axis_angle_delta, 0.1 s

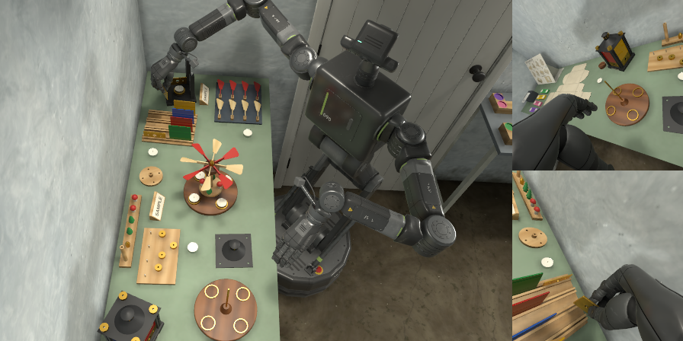R 346 -628 196, 1 -2 -100, 99 -16 2, 0, tips 15 40 125, 22 53 126, 4 54 124, -13 52 122, -28 50 109. L 484 203 287, 0 0 -100, -100 0 0, 96, tips 15 12 123, 21 -106 124, 4 -106 125, -13 -107 122, -28 -104 102. Base. Camera 1057 492 1521, -45 -37 -81, -73 67 10

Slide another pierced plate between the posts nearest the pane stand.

right position: -1.0 -0.6 0.6; rotation: 0.02 -0.02 -1.00 10.2; thumb: 0.2 1.6 -0.6; index: -0.1 -1.1 -0.4; middle: 0.0 -0.1 0.0; ring: 0.0 -0.2 -0.1; little: 0.0 0.0 0.0
left position: 0.0 0.0 0.0
base: 0.0 0.0 0.0
